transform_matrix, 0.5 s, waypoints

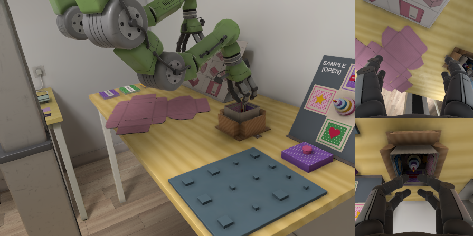R 596 -38 120, 31 -1 -95, 2 100 0, 16, tips 19 -17 146, 18 15 145, -18 15 145, -18 -14 146. L 575 272 249, 0 0 -100, 31 -95 0, 126, tips 18 74 147, 18 -74 147, -18 -74 147, -18 74 147. Base. Camera -49 -779 476, 40 83 -39, 87 -48 -10
right matrix: -0.950 0.017 0.312 0.596 0.016 1.000 -0.006 -0.038 -0.312 -0.001 -0.950 0.120; gripper: 0.016; thumb: 0.019 -0.017 0.146; index: 0.018 0.015 0.145; middle: -0.018 0.015 0.145; ring: -0.018 -0.014 0.146
left matrix: 0.951 0.308 0.002 0.575 0.308 -0.951 0.002 0.272 0.002 -0.001 -1.000 0.249; gripper: 0.126; thumb: 0.018 0.074 0.147; index: 0.018 -0.074 0.147; middle: -0.018 -0.074 0.147; ring: -0.018 0.074 0.147
base: 0.000 0.000 0.000

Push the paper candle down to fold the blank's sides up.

right matrix: -0.950 0.017 0.312 0.596 0.016 1.000 -0.006 -0.038 -0.312 -0.001 -0.950 0.111; gripper: 0.023; thumb: 0.019 -0.019 0.147; index: 0.018 0.019 0.146; middle: -0.018 0.019 0.146; ring: -0.018 -0.020 0.147
left matrix: 0.951 0.308 0.001 0.575 0.308 -0.951 0.002 0.272 0.002 -0.001 -1.000 0.249
